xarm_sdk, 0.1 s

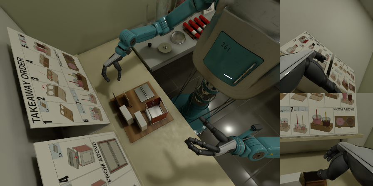R 561 -313 233, 31 55 -77, 85 -52 -3, 41, tips 15 19 124, 21 75 125, 4 75 125. L 460 135 384, 25 -97 4, -90 -24 -37, 96, tips 15 12 123, 21 -106 124, 4 -106 125. Base. Camera 671 111 883, -24 -37 -90, -81 58 -2
right.set_servo_cartesian([561.1, -312.7, 232.9, -177.4, -39.3, 56.9])
right.set_gripper_position(366)
right.move_thumb(15.4, 18.7, 124.3)
right.move_index(21.1, 74.9, 125.3)
right.move_middle(4.2, 75.2, 125.0)
left.set_servo_cartesian([460.4, 134.6, 383.9, -83.6, -68.1, -171.7])
left.set_gripper_position(850)
left.move_thumb(15.1, 11.9, 123.1)
left.move_index(21.2, -105.6, 124.3)
left.move_middle(4.1, -106.1, 125.3)
base.move(0.0, 0.0, 0.0)

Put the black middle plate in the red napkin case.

right.set_servo_cartesian([574.1, -301.7, 206.2, -178.6, -35.3, 65.6])
right.set_gripper_position(371)
right.move_thumb(15.4, 18.5, 124.3)
right.move_index(21.1, 75.3, 125.7)
right.move_middle(4.2, 75.0, 124.9)
left.set_servo_cartesian([460.4, 134.7, 383.9, -83.6, -68.1, -171.7])
base.move(-0.2, 0.2, 0.0)
